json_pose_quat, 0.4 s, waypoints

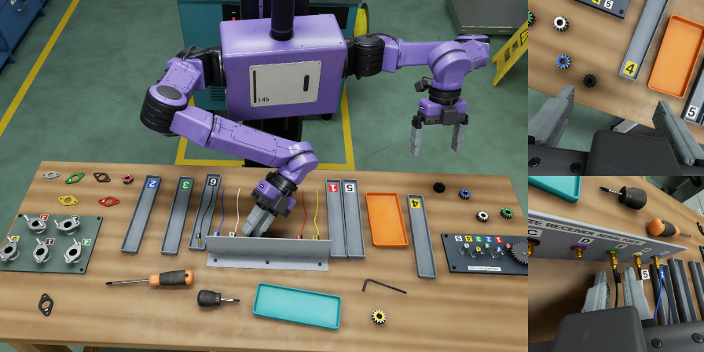R 533 -137 39, 55 -62 -55, -11 -71 69, 20. L 419 331 154, 37 0 -93, 0 -100 0, 94. Base. Camera 1093 -172 950, -62 7 -78, 12 99 0
{"right": {"position": [0.533, -0.137, 0.039], "rotation": [0.373, 0.880, 0.060, 0.289], "gripper": 0.020}, "left": {"position": [0.419, 0.331, 0.154], "rotation": [0.000, -0.982, 0.000, -0.190], "gripper": 0.094}, "base": [0.000, 0.000, 0.000]}

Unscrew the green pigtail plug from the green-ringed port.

{"right": {"position": [0.531, -0.137, 0.039], "gripper": 0.000}, "base": [0.000, 0.000, -0.001]}
